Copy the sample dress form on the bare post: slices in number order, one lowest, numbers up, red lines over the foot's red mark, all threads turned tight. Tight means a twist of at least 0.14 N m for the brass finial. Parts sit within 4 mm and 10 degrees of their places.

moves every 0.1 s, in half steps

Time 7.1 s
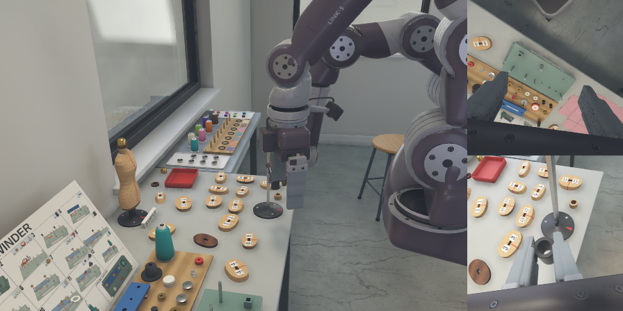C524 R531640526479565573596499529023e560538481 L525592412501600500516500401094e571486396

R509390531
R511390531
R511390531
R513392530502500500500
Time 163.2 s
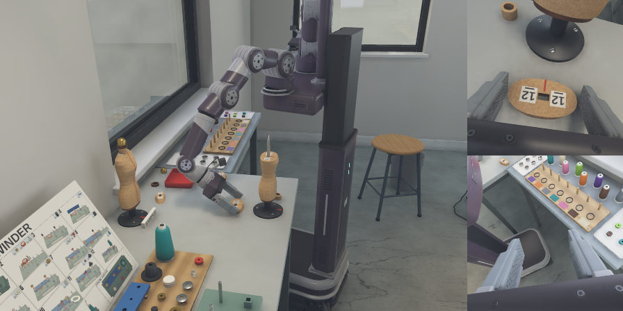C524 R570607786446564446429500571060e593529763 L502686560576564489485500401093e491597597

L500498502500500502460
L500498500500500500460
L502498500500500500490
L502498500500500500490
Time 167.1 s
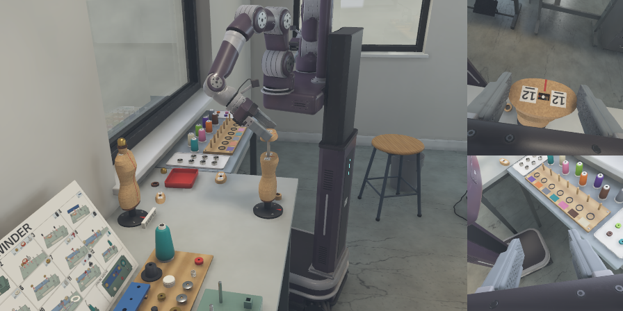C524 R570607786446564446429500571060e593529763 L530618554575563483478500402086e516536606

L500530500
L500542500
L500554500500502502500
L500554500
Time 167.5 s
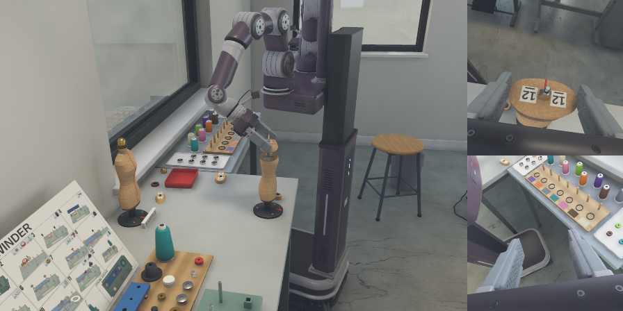C524 R570607786446564446429500571060e593529763 L530628554575564483478500402086e514541603

L498546500
L498532500
L500520500
hold
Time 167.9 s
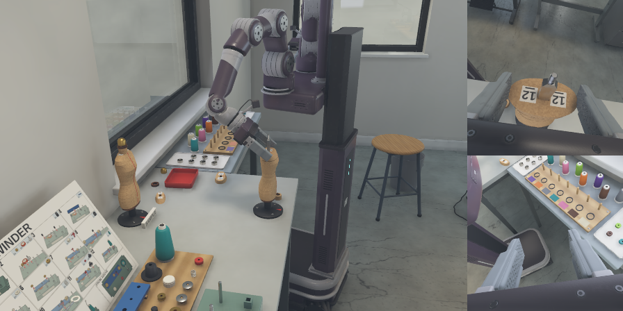C524 R571607786446564446429500571060e593529763 L530634554575564483478500403086e512546601

hold
hold
L500500500500500500510
hold
hold
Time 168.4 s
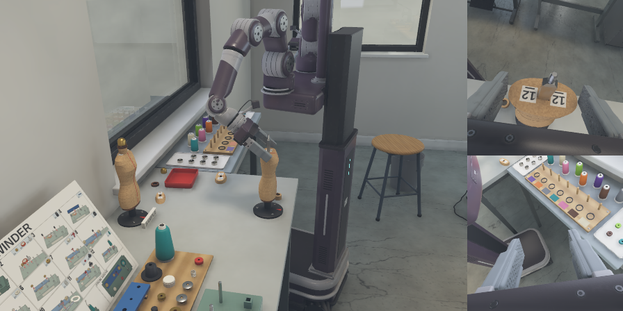C524 R570607786446564446429500571060e593529763 L530635554575564483478500402094e512546601

hold
L489488503
L469472509
L445456507499506498500e481488520
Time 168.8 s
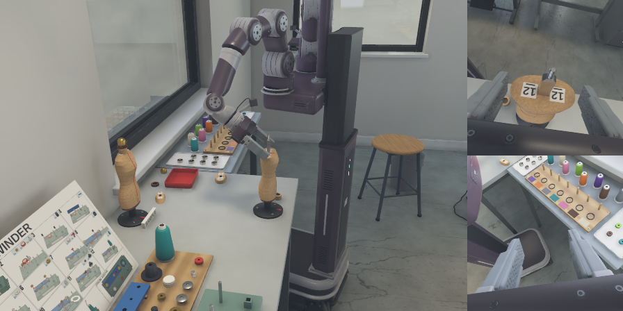C524 R571606786446564446430500571060e593529763 L527632555575564483478500403094e511544602

L425448503497514495500e475488527
L425456488496530493500
L434478466495550488500
L444498451494564482500
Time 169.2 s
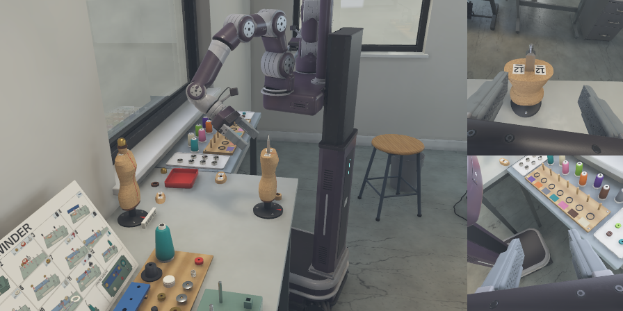C524 R570607786446564446429500571060e593529762 L512624552572559464456499410094e506543608

L451504447493568480500
L457508447494570482500
L461512449498570481500
L464524462503568480500
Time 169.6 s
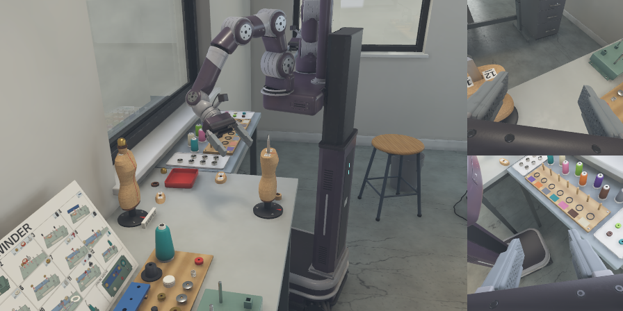C524 R570607786446564446429500571060e593529762 L502626541553548430419505442094e505545610

L464538477507570479500
L465556500513568480500
L463574524519566482500
L461588550525566483500
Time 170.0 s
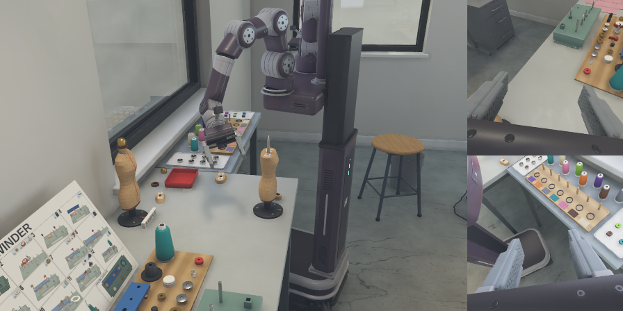C524 R570607786446564446429500571060e593529762 L494637540521549416403522488094e507549612

L460592573529564482500
L462590590533564483500
Re500502500 L467586601535562484500e503508511
Re500504500 L472576608535562484500e497502505
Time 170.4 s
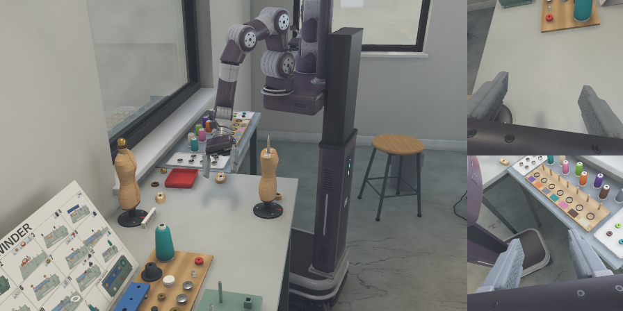C524 R570607786446564446429500571060e593530762 L486656558492566425413532538094e508552615

Re500504500 L477566612537562484500e499498504
L481556613537562484500
L485546614536562486500
L490538617536562486500
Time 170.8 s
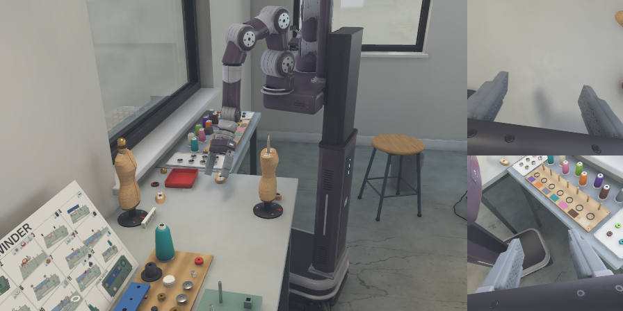C524 R570607786446564446429500571060e593530762 L481668582473584452444526578094e508552617

L498532621534562486500
L506528619534562486500
L512524612532558487500
L516520596528548488500
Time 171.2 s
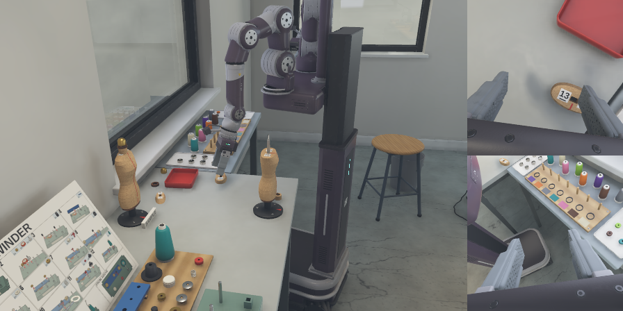C524 R571607786446564446429500571060e593530762 L483674606469594486485510598094e509551620

L517514574521536489500
L513508546514524493500
L507504522509512498500
hold
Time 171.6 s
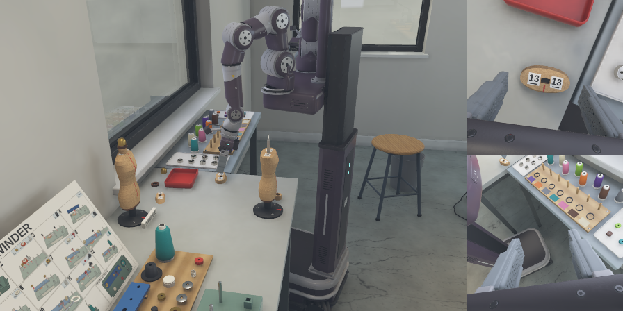C524 R570607786446564446429500571060e593530762 L485676617473596501505500600094e505551619

hold
L502500500500500500500
hold
hold
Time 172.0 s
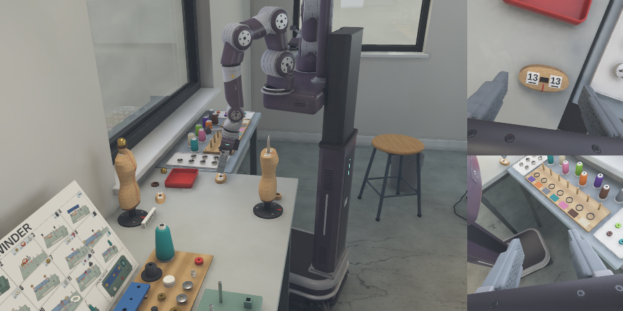C524 R570607786446564446429500571060e593530762 L485676617473596501505500600094e504551618

L494522501e476522488
L490546500500498498500e457544481
Re500502498 L490550500e462550487
L490542500
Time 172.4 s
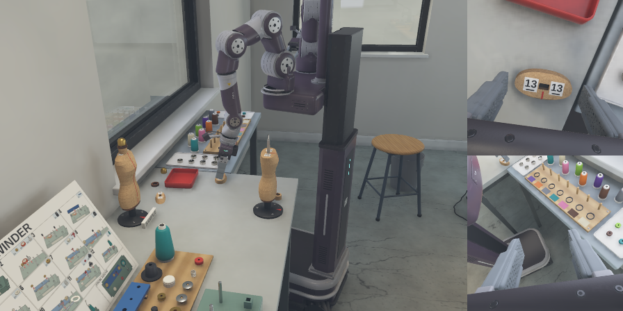C524 R570607786446564446430500571060e593530762 L484684617475597502504499600094e498558616

L494528499
L498516500
L500506500
hold
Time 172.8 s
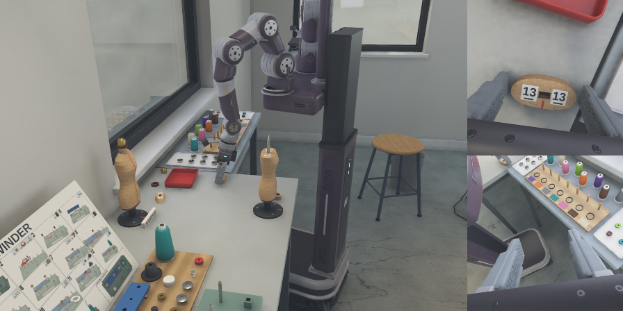C524 R570607786446564446429500571060e593530762 L483688617474597501504500600094e496563615

hold
L500498500500500500460
L500498500500500500460
L500500500500500500490
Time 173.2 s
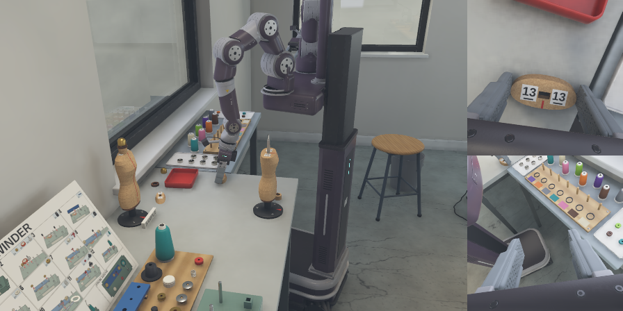C524 R570607786446564446429500571060e593530762 L483688617474597501504500600085e496563615

L500500500500500500490
L500498500500500500490
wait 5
L502474500
L505444497498500500500
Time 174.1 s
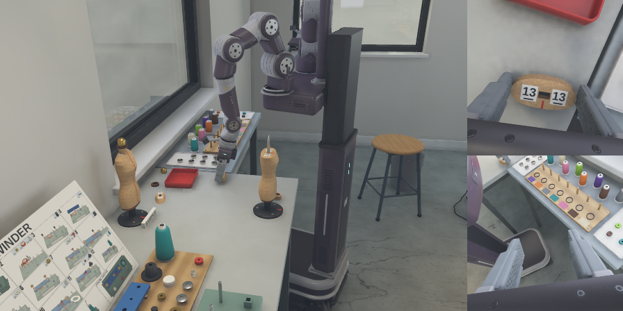C524 R570607786446564446429500571060e593530762 L483684617474597501504500600085e497561616

L516422485495500495500
Re500502500 L533412473493500488500e533410502
L555410458492498482500
L572414449491498477500
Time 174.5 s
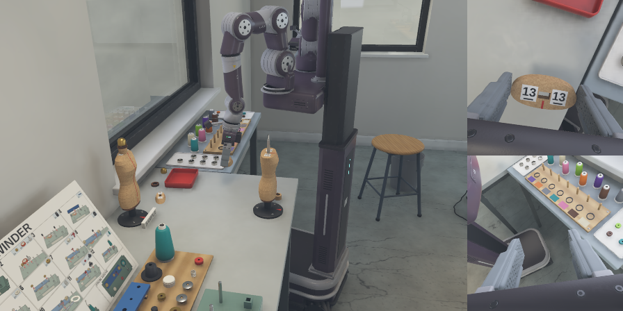C524 R570607786446564446429500571060e593530762 L491666610483598496504505600085e504542616

L581416447495498476500
L581414447499498477500
L575414444501498480500
L571416443504498484500
